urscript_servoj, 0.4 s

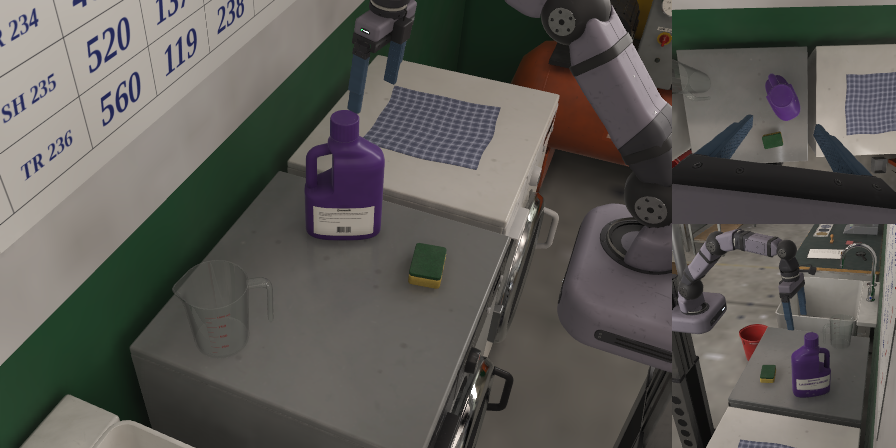R joints 15 34 60 0 79 -4, 576 -133 359, 12 -3 -99, -18 -98 0, 113. Torso joints 921. Camera 162 958 1053, 31 -69 -66, -91 -41 1
servoj([0.2552, 0.5893, 1.0412, 0.0062, 1.3845, -0.0758])
rq_move(29)
set_torso([0.921])

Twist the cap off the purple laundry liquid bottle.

servoj([0.2299, 0.7148, 0.9094, 0.0075, 1.3456, -0.0091])
rq_move(35)
